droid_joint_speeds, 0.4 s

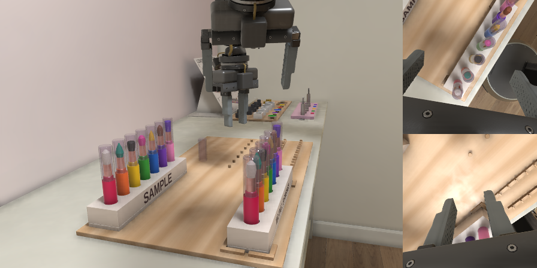R joints 106 24 -120 107 -63 7 33, 500 -193 141, -1 0 -100, -67 -74 1, 36. L joints 109 31 -102 123 -54 6 106, 456 77 259, 7 -42 -91, -98 -17 0, 110. Torso joints 781. Base. Camera 424 650 315, 18 -95 -24, -98 -18 -4

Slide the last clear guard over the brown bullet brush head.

[-0.14, 0.06, -0.18, -0.77, 0.10, 0.21, -0.55, 0.67, 0.00, 0.00, 0.00, 0.00, 0.00, 0.00, 0.00, 0.00, -0.001, 0.000, 0.000, 0.000]
